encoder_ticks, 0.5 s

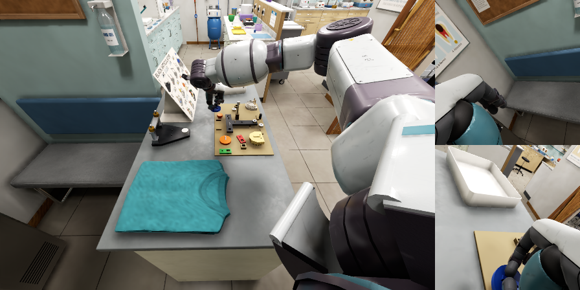R joints 124 68 -119 95 58 -88 118, 695 -605 82, 1 -1 -100, 8 -100 1, 0, tips 24 46 133, 28 69 135, 9 56 78. L joints 106 39 -45 106 61 -111 49, 720 175 467, 1 0 -100, -100 0 -1, 119, tips 22 14 152, 30 -130 154, 6 -130 154. Torso joints 484. Base. Head -47 45. Camera 168 -59 570, 48 -51 -71, -73 -68 0
3463,2818,697,3133,2710,1050,3390,0,24,46,133,28,69,135,9,56,78,3259,2486,1537,3252,2740,789,2601,119,22,14,152,30,-130,154,6,-130,154,484,0,0,2048,1515,2565

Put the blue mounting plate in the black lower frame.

3475,2775,682,3264,2671,1076,3385,0,25,50,131,28,65,133,9,56,78,3265,2485,1538,3251,2741,787,2600,119,22,14,152,30,-130,154,6,-130,154,482,0,0,2048,1515,2565
